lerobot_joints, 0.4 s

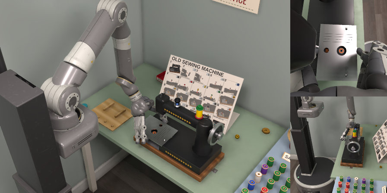R joints -9 55 3 119 -90 46 -104, 488 -81 92, 6 -59 -80, -100 1 -8, 118, tips 0 -74 176, 30 107 171, 0 67 179, -30 102 174. Torso joints 863. Base. Camera -494 -939 1321, 57 54 -62, 67 -74 -2
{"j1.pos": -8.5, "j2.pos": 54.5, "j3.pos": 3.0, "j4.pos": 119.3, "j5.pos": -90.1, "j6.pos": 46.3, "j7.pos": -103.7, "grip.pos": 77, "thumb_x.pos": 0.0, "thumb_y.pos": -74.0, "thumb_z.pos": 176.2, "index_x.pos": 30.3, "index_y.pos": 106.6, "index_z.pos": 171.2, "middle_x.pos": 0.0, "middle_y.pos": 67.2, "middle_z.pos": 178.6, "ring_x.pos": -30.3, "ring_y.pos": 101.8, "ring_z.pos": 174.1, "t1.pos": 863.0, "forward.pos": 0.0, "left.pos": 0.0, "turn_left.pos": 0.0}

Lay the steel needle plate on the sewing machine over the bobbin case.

{"j1.pos": -8.5, "j2.pos": 54.4, "j3.pos": 3.1, "j4.pos": 119.1, "j5.pos": -89.8, "j6.pos": 46.5, "j7.pos": -104.0, "grip.pos": 58, "thumb_x.pos": 0.0, "thumb_y.pos": -53.4, "thumb_z.pos": 177.9, "index_x.pos": 30.3, "index_y.pos": 107.4, "index_z.pos": 170.7, "middle_x.pos": 0.0, "middle_y.pos": 39.2, "middle_z.pos": 178.3, "ring_x.pos": -30.3, "ring_y.pos": 107.4, "ring_z.pos": 169.8, "t1.pos": 863.0, "forward.pos": 0.0, "left.pos": 0.0, "turn_left.pos": 0.0}
